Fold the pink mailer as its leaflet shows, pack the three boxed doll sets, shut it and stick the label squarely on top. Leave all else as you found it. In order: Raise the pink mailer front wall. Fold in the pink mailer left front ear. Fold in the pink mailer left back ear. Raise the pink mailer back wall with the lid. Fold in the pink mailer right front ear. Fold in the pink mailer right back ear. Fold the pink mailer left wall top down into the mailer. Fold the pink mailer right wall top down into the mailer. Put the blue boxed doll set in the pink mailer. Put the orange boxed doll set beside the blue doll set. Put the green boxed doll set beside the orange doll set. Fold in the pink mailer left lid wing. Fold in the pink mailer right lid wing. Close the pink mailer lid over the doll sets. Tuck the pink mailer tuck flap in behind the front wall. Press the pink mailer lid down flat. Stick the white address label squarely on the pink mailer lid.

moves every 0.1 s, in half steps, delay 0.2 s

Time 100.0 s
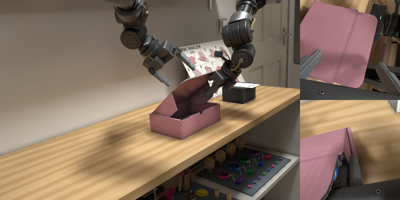C515 R551571519452572550573502568002e598481529 L526546494570571513563448443110e486473421

L525536495498506495500
R500506500497500496520 L515532488497502496500
L506518492
hold
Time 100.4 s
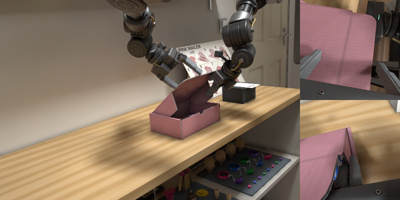C515 R551572519452572550573501568007e598481529 L531552495574567507557445439109e490478427

R502500501
R513496489496502495500 L501502498
R529494465488502489500e494480495
R546492454480500483500e500464500
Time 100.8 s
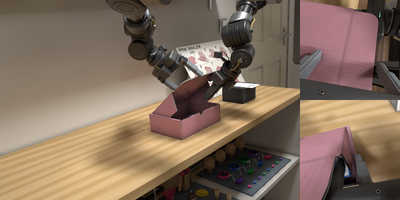C515 R551572519453574549573501568022e598480530 L531553495574567508557445439109e489478427

R555490459476500481500
R564492493477498484500
R566488538477498488500
R552492574475496492500
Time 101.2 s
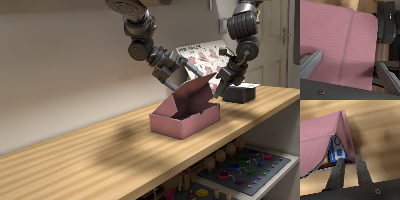C515 R561570512462585538573502568022e602474533 L531553494574567508557445439110e489478427

R523494586471494494500
R481494585469494495500e617504552
R443494581467492494500e564500524
R415492573469492495500
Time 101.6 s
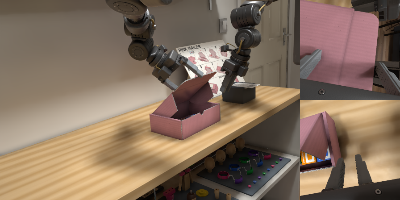C515 R567569527466592521572511569022e629474548 L532553495573567507557445440110e489478426

R403496567472492497500
R398500558477494497500
R396504552479496496500
R394506535481496497540
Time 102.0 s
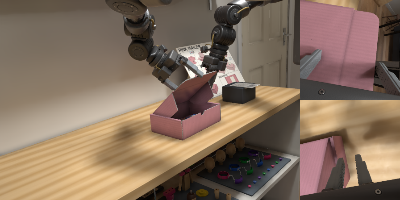C515 R549568540468595501569522569022e626476547 L531553495574567508557445439109e489478426

R393508515485498499540
R399512486488498498540
R402514459492498498540
R407518436494498499540
